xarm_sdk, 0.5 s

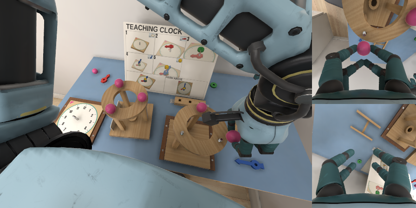R 483 -202 250, 0 0 -100, -66 75 0, 40, tips 18 -29 131, 19 28 131, -19 27 130, -19 -28 131. L 273 -135 234, 10 -28 -96, 95 31 0, 21, tips 19 18 130, 19 -20 131, -19 -5 126, -19 5 126. Head 21 58. Camera 117 24 517, 49 19 -85, 36 -93 0
right.set_servo_cartesian([482.5, -201.8, 250.0, -179.8, 0.2, -138.7])
right.set_gripper_position(308)
right.move_thumb(18.5, -28.6, 130.6)
right.move_index(18.6, 28.1, 130.9)
right.move_middle(-18.6, 27.1, 130.3)
right.move_ring(-18.6, -27.7, 130.7)
left.set_servo_cartesian([272.6, -135.5, 234.4, 179.9, 17.2, 108.3])
left.set_gripper_position(162)
left.move_thumb(18.6, 17.8, 130.2)
left.move_index(18.6, -19.6, 131.0)
left.move_middle(-18.6, -4.9, 126.2)
left.move_ring(-18.6, 5.1, 126.3)
head.move(21.3, 58.1)

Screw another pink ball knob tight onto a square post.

right.set_servo_cartesian([482.6, -202.1, 249.9, -179.8, 0.1, -138.7])
right.move_thumb(18.5, -28.4, 130.6)
right.move_index(18.6, 27.8, 130.9)
right.move_middle(-18.6, 27.4, 130.4)
right.move_ring(-18.6, -28.0, 130.8)
left.set_servo_cartesian([272.8, -131.2, 229.2, 179.9, 17.2, 111.9])
left.set_gripper_position(49)
left.move_thumb(18.6, -7.2, 118.7)
left.move_index(18.6, 20.4, 106.0)
left.move_middle(-18.6, 16.9, 111.2)
left.move_ring(-18.6, -17.7, 111.4)
